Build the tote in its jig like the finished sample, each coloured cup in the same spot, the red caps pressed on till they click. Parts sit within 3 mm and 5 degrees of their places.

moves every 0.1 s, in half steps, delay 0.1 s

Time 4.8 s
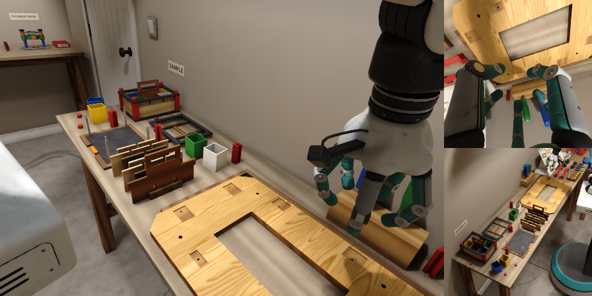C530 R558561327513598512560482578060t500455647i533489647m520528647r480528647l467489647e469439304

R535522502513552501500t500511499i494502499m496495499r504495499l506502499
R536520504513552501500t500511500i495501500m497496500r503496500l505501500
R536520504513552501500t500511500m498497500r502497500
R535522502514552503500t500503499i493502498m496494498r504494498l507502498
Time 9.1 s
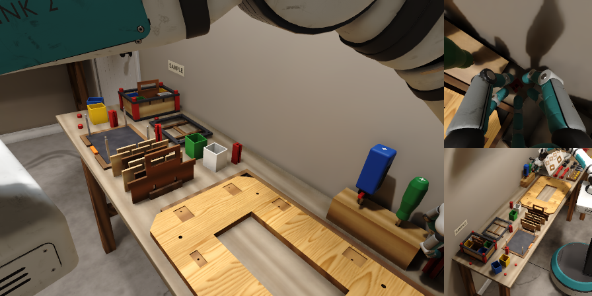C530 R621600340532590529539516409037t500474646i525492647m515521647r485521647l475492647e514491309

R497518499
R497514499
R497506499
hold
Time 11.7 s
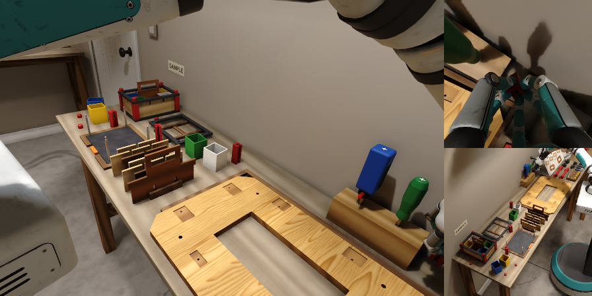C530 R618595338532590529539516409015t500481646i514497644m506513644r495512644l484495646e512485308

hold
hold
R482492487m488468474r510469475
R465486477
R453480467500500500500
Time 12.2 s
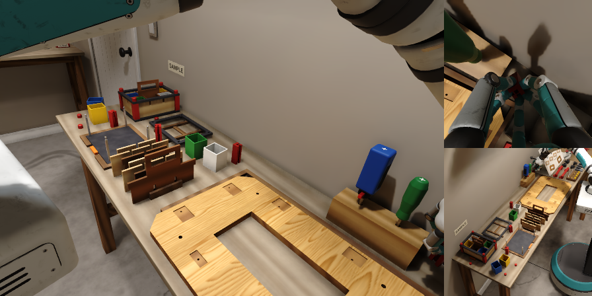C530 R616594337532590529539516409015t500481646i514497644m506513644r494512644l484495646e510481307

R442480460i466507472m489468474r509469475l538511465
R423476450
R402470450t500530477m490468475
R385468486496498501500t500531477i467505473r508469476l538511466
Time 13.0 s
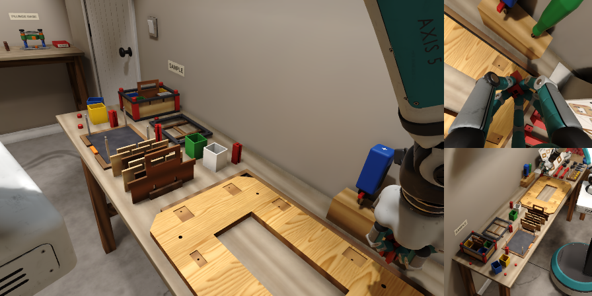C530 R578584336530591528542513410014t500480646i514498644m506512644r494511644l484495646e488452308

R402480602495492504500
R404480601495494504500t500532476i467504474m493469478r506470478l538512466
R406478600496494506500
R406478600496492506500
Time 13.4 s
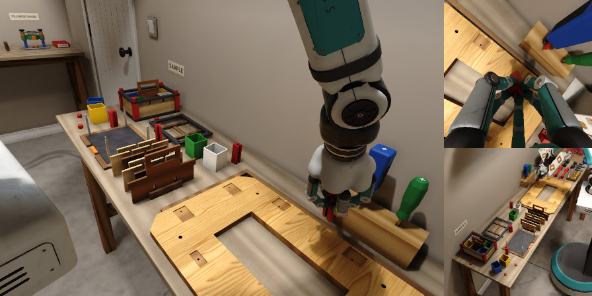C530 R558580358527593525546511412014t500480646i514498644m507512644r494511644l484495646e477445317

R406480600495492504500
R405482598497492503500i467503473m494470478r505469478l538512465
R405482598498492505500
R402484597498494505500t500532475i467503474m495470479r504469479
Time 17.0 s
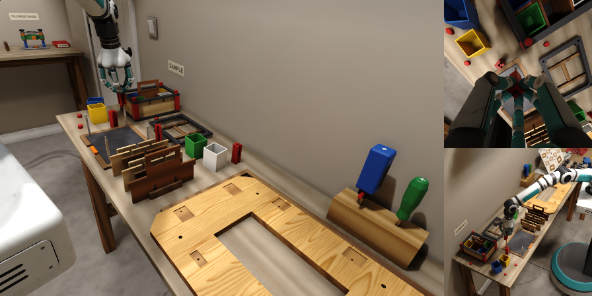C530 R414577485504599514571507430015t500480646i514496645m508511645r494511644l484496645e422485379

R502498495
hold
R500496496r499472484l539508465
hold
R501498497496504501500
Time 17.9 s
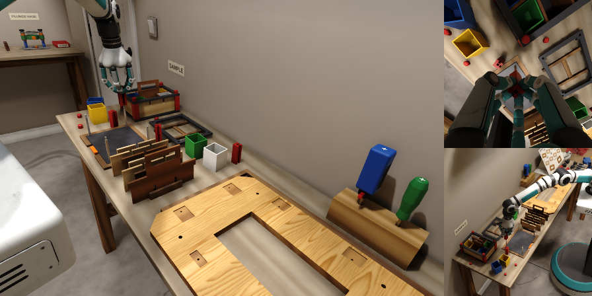C530 R415577485505600508566503425015t500480646i514496645m508511645r494511644l484496645e422491381

R500498496498502501500
hold
hold
Rm500473485r499473485l539506465
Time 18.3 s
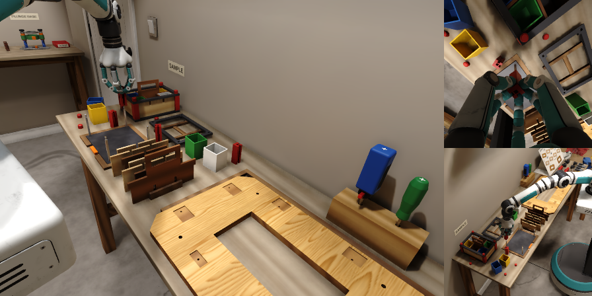C530 R415578485504600506565502424015t500480645i514496645m508511645r494511644l484496645e422492381

R501500497
R499504496498500501500
R499506496
R500508496
R500506496l539505465
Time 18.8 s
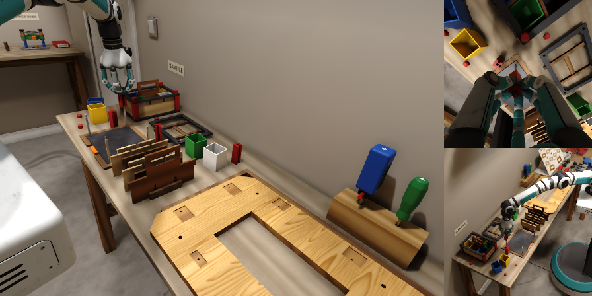C530 R415579485504600505565501424015t500480645i514496645m508511645r494511644l484496645e422494382

R500506496
R500510496
R500498496
hold
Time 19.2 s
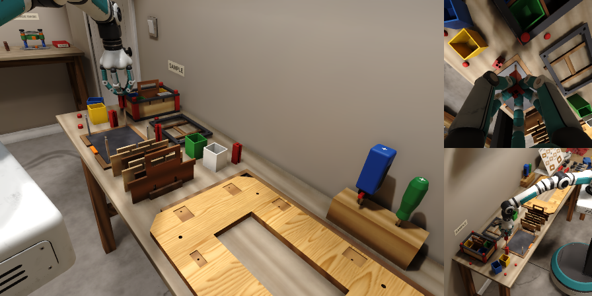C530 R415579485504600506565502424015t500480645i514496645m508511645r494511644l485496645e422495382

Rm500474485r498474485l539504465
R500498496
hold
hold
R500490496
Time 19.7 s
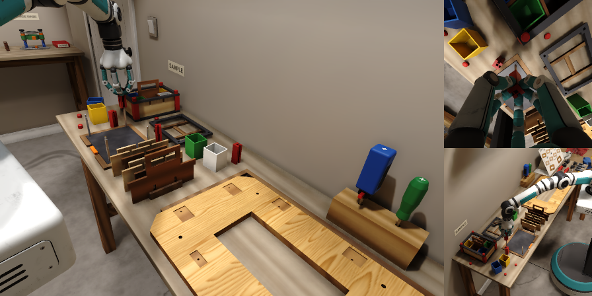C530 R415579485504600505565502424015t500480645i514496645m508511645r494511644l485495645e422495382

R500484496i464501473r498474486l540503466
R501484497
R500492496
hold
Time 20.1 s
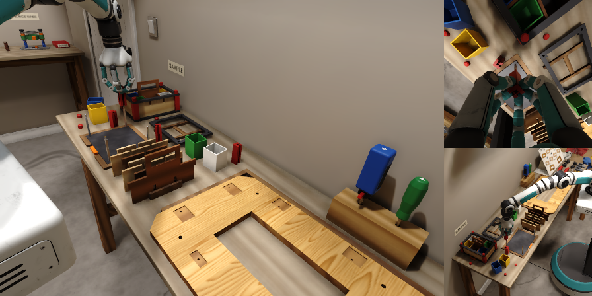C530 R415577485504600505565502424015t500480645i514496645m508511645r494511645l485495645e422494382

hold
hold
R500502496499500496500
R500506496i464501472l540502466
R500508496
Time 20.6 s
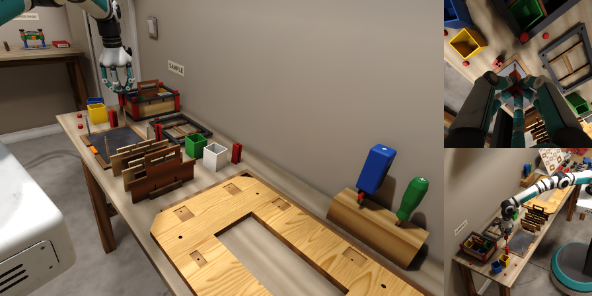C530 R415578485506600504565500424015t500480645i514496645m508511645r494511645l485495645e422495382

R500506496
R500508496499500498500
R500508496
R499508496
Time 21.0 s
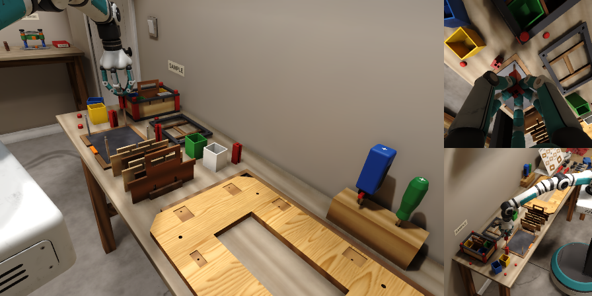C530 R415581485507600504565499424015t500480645i514496645m508511645r494511645l485495645e421497383

R500506496r498475486l540501466
R500506496
R500506496
hold
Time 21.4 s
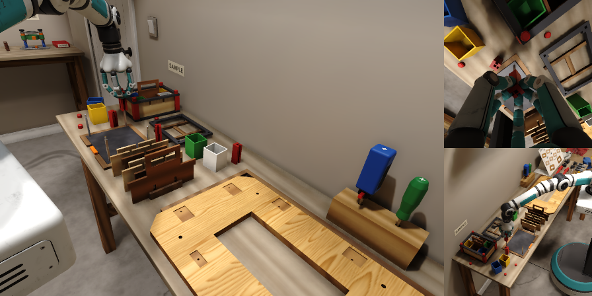C530 R415583485507600504565499424015t500480645i514496645m508511645r494511645l485495645e421498383

R500500496
hold
hold
R500520496
R500546496
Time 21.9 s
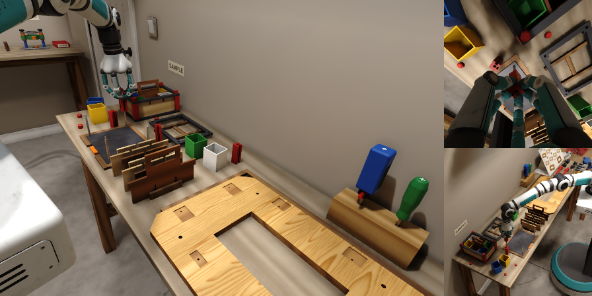C530 R415584485507600504565499424015t500480645i514496645m508511645r494511645l485495645e421499383

R500568496
R501570497
R500556496
R500532496
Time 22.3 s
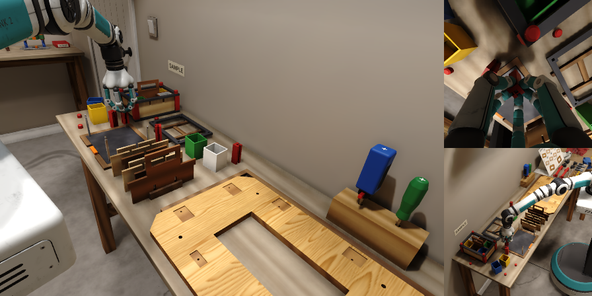C530 R415599485507600504565499424015t500480645i514496645m508511645r494511645l485495645e421508385

R500512496
R500502496
hold
hold
Rt500528481i471504479m497481489r501481490l532504476
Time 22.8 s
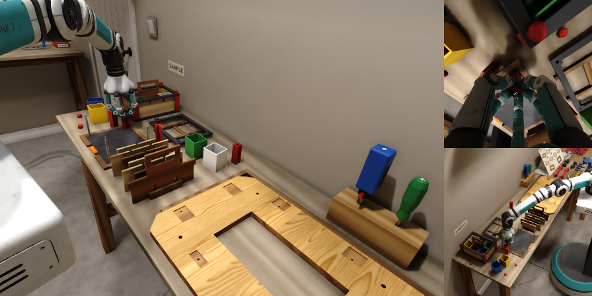C530 R415601485507600504565499424016t500480645i515497645m508512645r494512645l484495645e421509385

Rt500510495i489500495m499494498r500494498l512500494
Rt500499500i500499500m501500500r499500500l500499500
Ri500499500m501500500
Rt500500499i500499499r499500499l500500499
Rt500500499i500499499m501500499r499500499l500500499
Rt500498499i502499499m503502499r498502499l498499499
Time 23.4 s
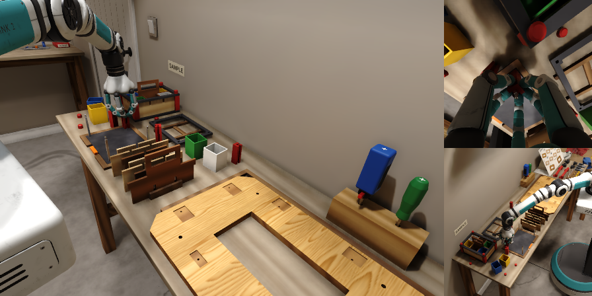C530 R415601485507600504565499424020t500477646i517496645m508513645r493513645l482495645e421509385

Rt500495500i507497500m506506500r494506500l494498500
Rt500494501i509496501m507509501r492509502l493497501
Rt500496501i507497501m505507501r494507502
R500492496t500500501i503498501m502504501
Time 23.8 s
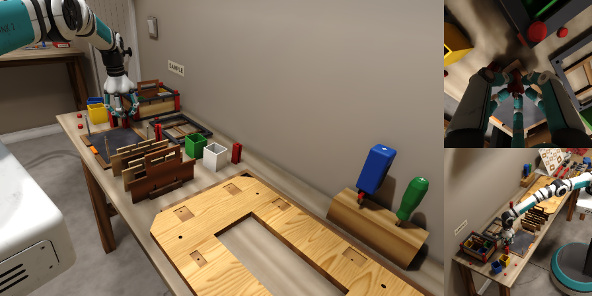C530 R415601485507600504565499424036t500471646i525492646m515520646r486520646l476492646e421509385

R500474496r498501501
R499454496500496500500t500502500
R494440496502476499500
R488440496502456499500
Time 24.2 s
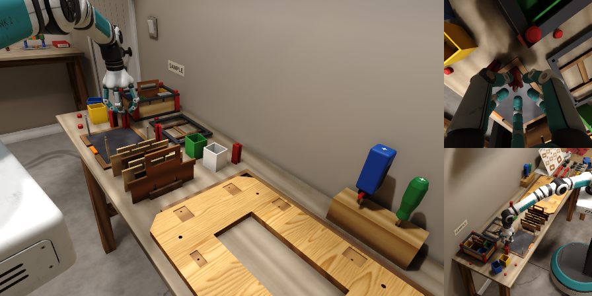C530 R415593485506600505570499429038t500473647i525492646m515522646r484521647l475492646e421503384

R484456498501438497500
R480482499501426497500
R479496502500420496500
R481500501500418496500
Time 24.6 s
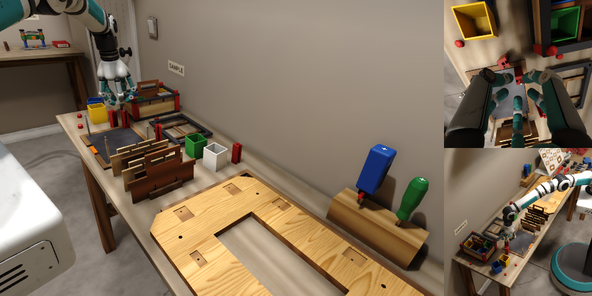C530 R411588486505600509596498472037t500473646i525492646m515522646r484521647l475492646e420498383

R480498499502418495500
R480498499504418494500
R478496500503420492500
R478500500503420490500
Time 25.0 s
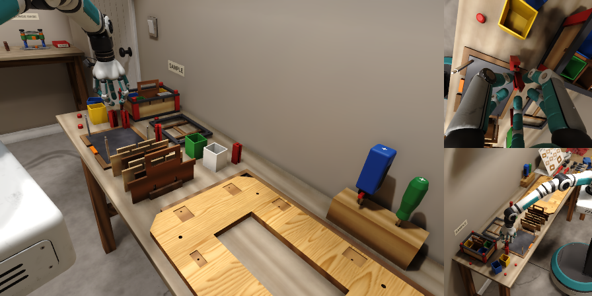C530 R406588487503599513595493532037t500473646i525492646m515522646r484521647l475492646e418495382

R478500500503420490500
R482500498503426492500
R487504499503440492500
R489508498502456495500
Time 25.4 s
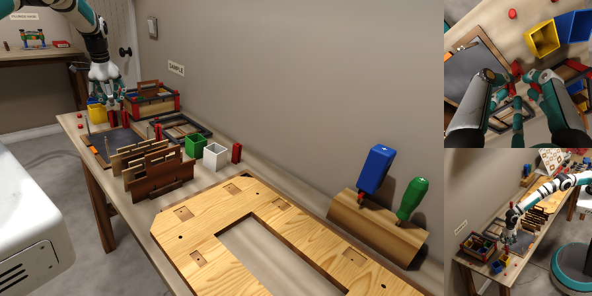C530 R402589488502599516565486575037t500473646i525492646m515522646r484521647l475492646e417494381

R492512497501474497500
R497508497501488497500
R500504496
hold
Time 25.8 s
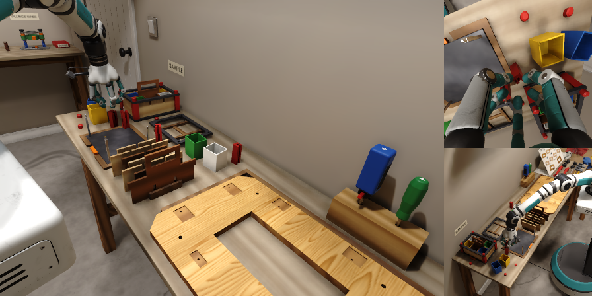C530 R401591488502599517554485583037t500473646i525492646m515522646r484521647l475492646e416495381

hold
hold
R501514504
R504532509
R503544507
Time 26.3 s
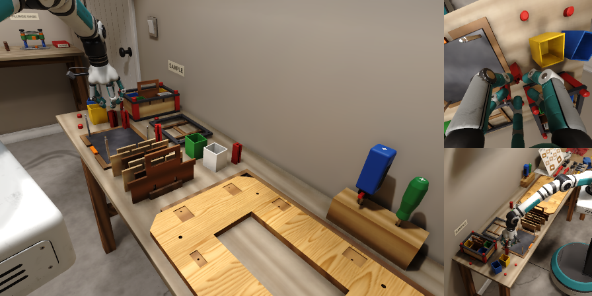C530 R401594488502599517554485583037t500473646i525492646m515522646r484521647l475492646e416500383

R501540502
R501530497
R500518496
R500508496
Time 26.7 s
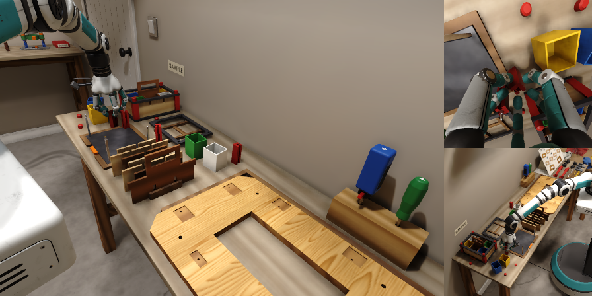C530 R401602490502599517554485583037t500473646i525492646m515522646r484521647l475492646e416506384

hold
hold
hold
Rt500503500i498501500m499498500r502497500l502501500
Rt500505500i496501500m498497500r503496500l503501500
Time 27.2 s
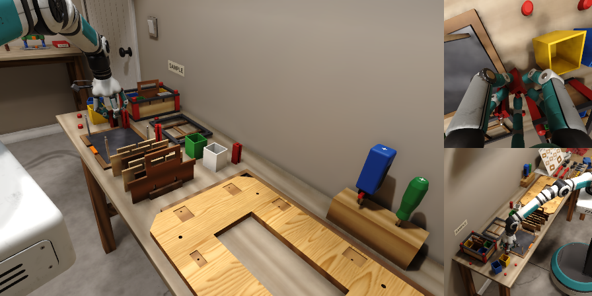C530 R401603490502599517554485582037t500473646i525492646m515522646r484521647l475492646e416506384

Rm498497500r503496500l504501500
Rt500505500i496501500m498497500r503496499l504501500
Rt500505500i496502500m498497500r503496499l504501500
Rt500505500i496502500m498497500r503496500l504501500
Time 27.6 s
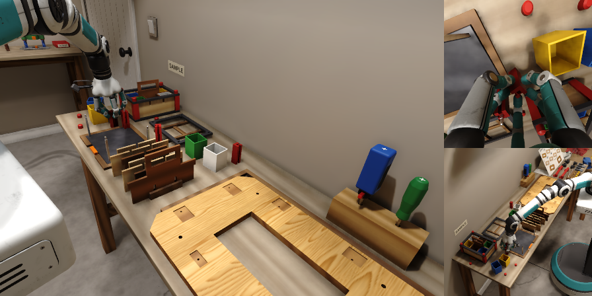C530 R401603490502599517554485582027t500479647i521493646m513518646r488517646l479493646e416506384

Rt500499500i496502500m498496500r500501500l504501500
Rt500499499i495501500m501500500l504502500
Ri500499500m501500500l504502501
Rt500502499i498500499m499498499r501498499l501500499
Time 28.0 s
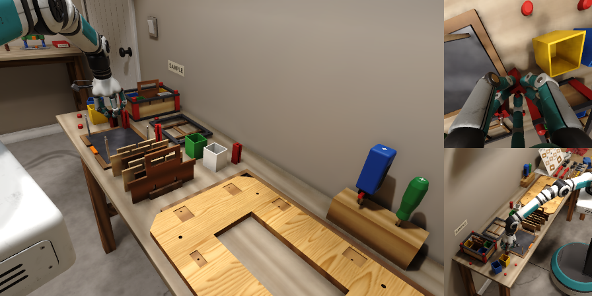C530 R401603490502599517555485582025t500479646i518494647m512517647r488517647l482494647e416506384

Rt500513494i483506490m489485491r511485491l516505490
Rt500521488i471510480m482476481r517475481l527508480
Rt500521487i470510478m484476480r517476480l527508479
Ri472508480m489478484r512479484l526505482
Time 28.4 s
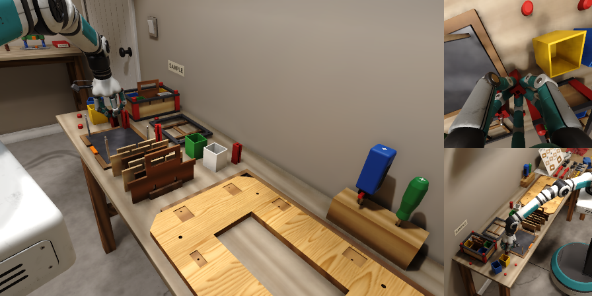C530 R401603490502599517554485582016t500481646i516495646m506513644r493513644l485497645e416506384

R501484497t500522486m491479485r510480485
R501466497l525504483
R500458496i472508479m492479485r509479485
R500464496
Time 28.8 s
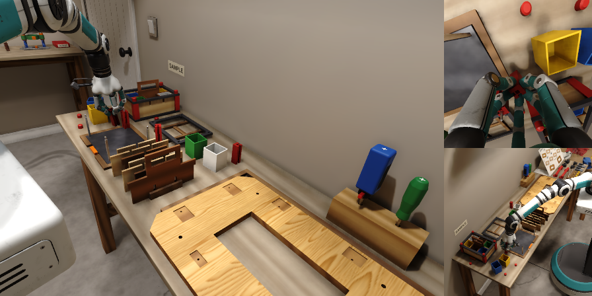C530 R401599490502599517555485582016t500481646i516495646m506513644r493513644l485497644e416503383

R500478496
Rm493478486r509479486l525503483
hold
hold
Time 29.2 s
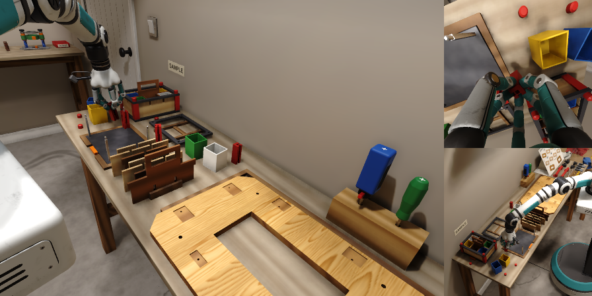C530 R402596490502599517555485582016t500481646i516495646m507513644r493513644l485497644e416501383

Rt500523485i471508479m494478486r508479486l525502483
Rt500524484i470508477m494477485r508478485l526502482
hold
R500486496t500526482i468509475m493476484r508477484l528503480
R500466496t500527482m493475484l529503480
R498438494t500527481i467510473m493475483r509476483l529503479
R497414493t500528480i466510472m493474482l530503478
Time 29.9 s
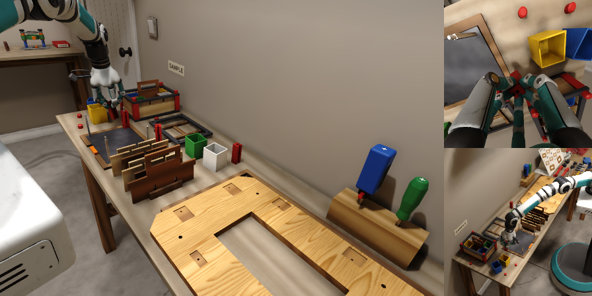C530 R401591490502599517555485582016t500481646i516495646m507513644r493513644l485497644e416497382

R489410472497506503500r509475482l531503478
R473428442492518507500i465510470m493473481l531503477
R462456416489524511500m493472481r509474481l532503476
R456480408489526511500t500531477i462511465m491470477r511471477l535504472
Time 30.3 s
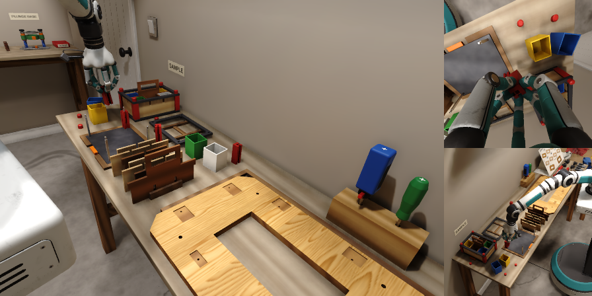C530 R397575482499599514562489578016t500481646i516495646m507513644r493513644l485497644e415480375

R462498416488526509500
R471508434490520508500r511471478
R482510458493512505500i461511465
R491510476496506501500
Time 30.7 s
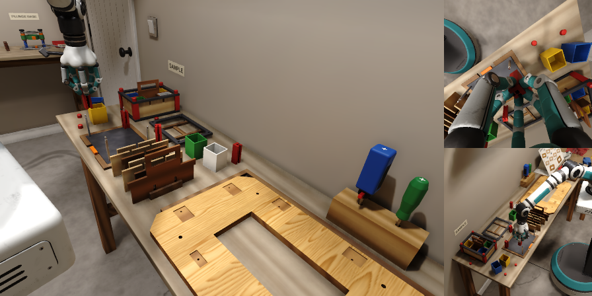C530 R390575467495600508573498568015t500481646i516495645m507513644r493512644l486497644e414471370

R495508487498504501500t500531476i461511464m492470478r510472478l534504473
hold
Rm493470478r509472479l534503473
hold
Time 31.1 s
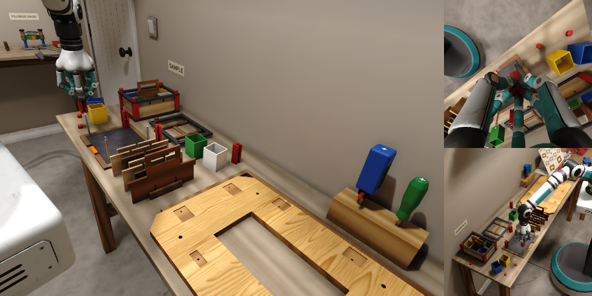C530 R389577464495600506576500566015t500481646i516495645m507512644r493512644l486496644e413470370

Rm494469479r508472479
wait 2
R501500497
R501504497499498498500i461512463m496470479r507472480
R501508497500498496500
R499508498
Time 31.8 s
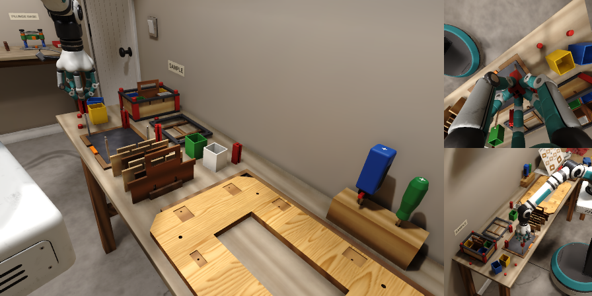C530 R389578464496600506575499566015t500481646i516495645m507512644r493512644l486496644e413471370

R499508496t499532475m497469480l534502474
R501508497
R500508496r506472481
R501508497
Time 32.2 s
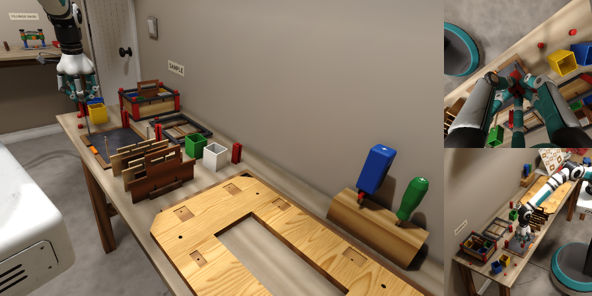C530 R389581464497600506575498566015t500481646i516495645m507512644r493512644l486496644e413472371

R500508496
R500508496i460511462m498469480
R500506496r505473482
hold
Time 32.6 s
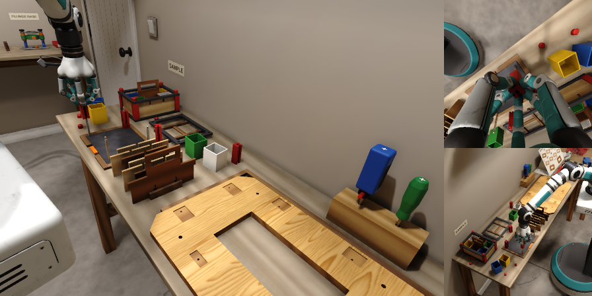C530 R389583464497600506575498566015t500481646i516495645m507512644r492512644l486496644e412473371

Rt499533474i461511463m499469481
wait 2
R499522498
R499548498t499533474m500470481r504473483l534501475
R499568498
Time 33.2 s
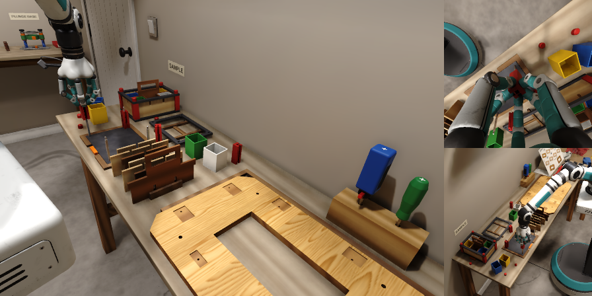C530 R389586464497600506575498566015t500481646i516495645m507512644r492512644l486496644e412476373

R500570496
R500556496i460511462r503473483l534500475
R500532496
R500512496
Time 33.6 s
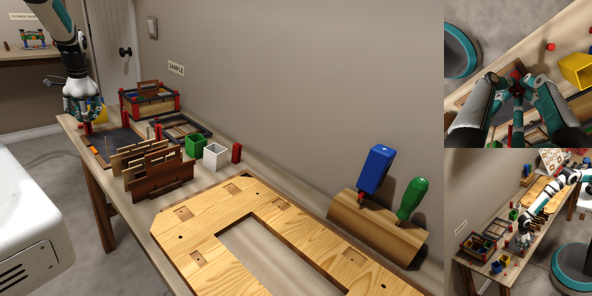C530 R389600464497600506575498566016t500481646i516495645m507512644r492512644l486496645e411483376

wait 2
Rt499533473i461511463m500470482r503473483l534499475
Rt499527481i468509474m498477486r505480487l526503482
Rt500510495i487503493m499493497r501493497l510500495
Rt500499500i499500500m501500500r499500500l500500501
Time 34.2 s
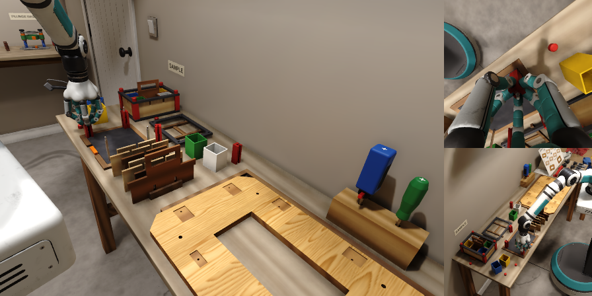C530 R389601464497600506575498566016t500481645i516495646m507512644r492512644l485496645e411483376

Ri500499500m501500500r499500500l500499500
Ri500500499l500500499
Rt500500499i500500499m501500500r499500500l500499499
Rt500498499i501499499m502501499r498501499l498499499
Rt500493500i507497499m507506500r493506500l492496500
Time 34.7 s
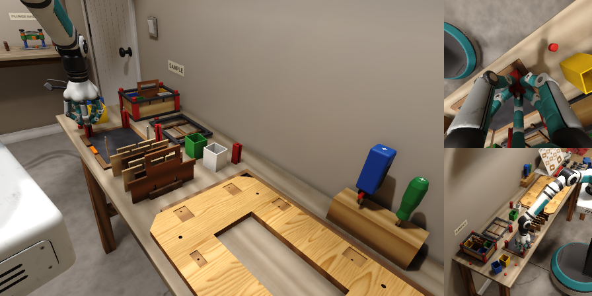C530 R389601464497600506575498566021t500478646i519494646m508515645r491514645l483496645e411483376

Rt500493501i509497500m509508501r492508501l490495501
Rt500496501i507498501m507507502r494507502l493497502
R499494498t500500501i503499501m503503501
R499478498i500500501m500501501r499501501
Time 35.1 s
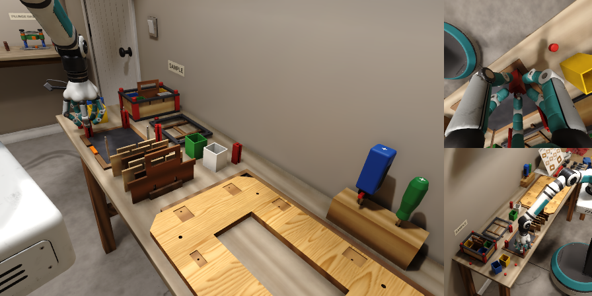C530 R389601464497600506575498566039t500472646i526491646m516522646r484522646l474492646e411483376

R506458498
R529442497498506501500m500500501
R557438498498514501500
R587456499496520500500
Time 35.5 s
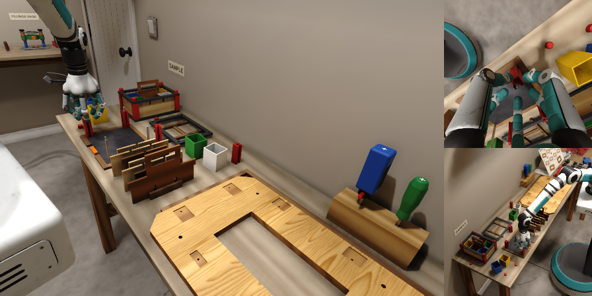C530 R391594464497600506576499565039t500473647i526491647m516522647r484522646l474491647e413479374

R606478498496524500500
R615494499496528500500
R615498499497528499500
R615498499497528497500
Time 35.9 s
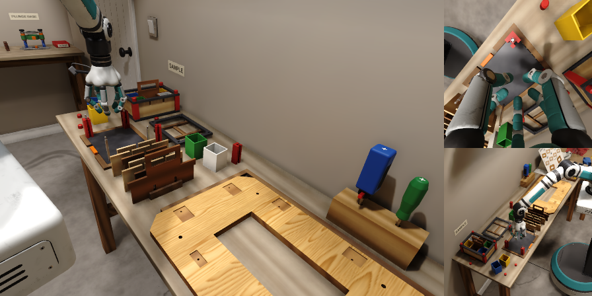C530 R415588464497600503587501549039t500473647i526491647m516522647r484522646l474491647e426474374

R615498499497528497500
R611498498497526499500
R604502497497524499500
R585506498497520497500
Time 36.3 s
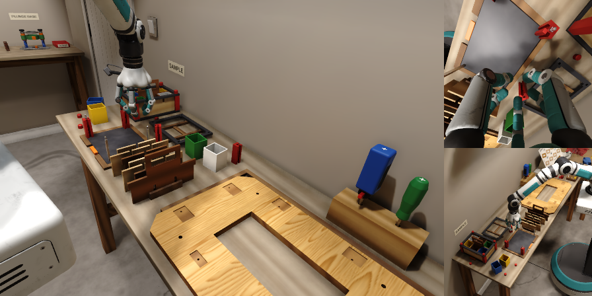C530 R440588465499600501595501530039t500473647i526491647m516522647r484522646l474491647e436476375

R559510499497514499500
R533510498499508498500
R514508497
R503504497
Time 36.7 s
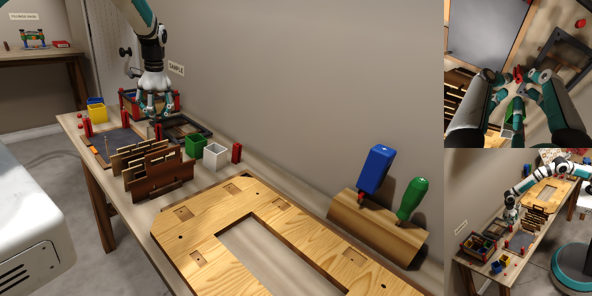C530 R451591465500600500598500521039t500473647i526491647m516522647r484522646l474492647e440479376

hold
R501498497500502500500
hold
hold
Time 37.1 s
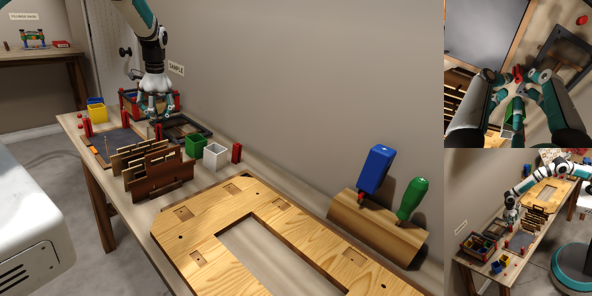C530 R451591465500600500598500520039t500473647i526491647m516522647r484522646l474492647e440479376

hold
R500514496
R500532496
R500542496
